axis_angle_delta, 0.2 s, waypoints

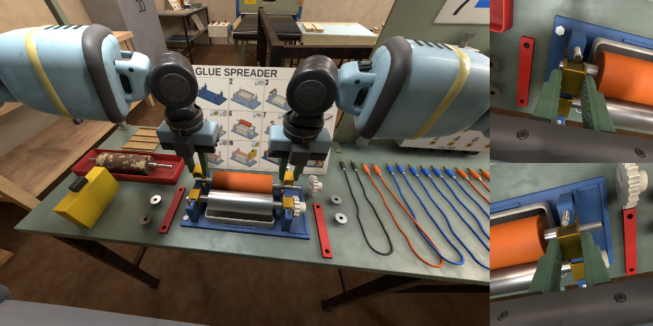R 487 -69 109, 1 -1 -100, 0 -100 1, 22. L 487 151 110, 0 0 -100, 0 -100 0, 22. Base. Head 6 46. Camera 206 8 428, 69 7 -72, 10 -100 0

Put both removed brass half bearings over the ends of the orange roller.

right position: -0.1 0.0 -0.3; rotation: 0.02 -0.90 0.44 0.4; gripper: 0.0
left position: 0.0 0.1 -0.3; rotation: 0.26 0.39 -0.88 0.8; gripper: 0.0
base: 0.0 0.0 0.0
head: -0.3 0.0
